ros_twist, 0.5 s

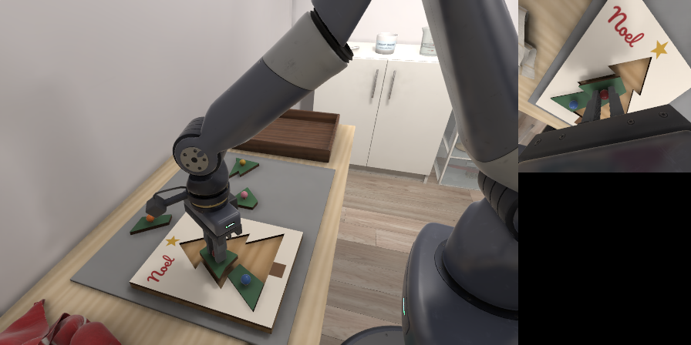R 506 123 62, 1 0 -100, 90 -45 1, 17. Base. Camera 259 456 511, 35 -75 -56, -91 -41 -2

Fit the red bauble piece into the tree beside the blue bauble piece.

twist: {linear: {x: -0.003, y: 0.001, z: -0.027}, angular: {x: 0.00, y: 0.00, z: 0.00}}
gripper: {position: 0.013}
cmd_vel: {linear: {x: 0.000, y: 0.000}, angular: {z: 0.000}}
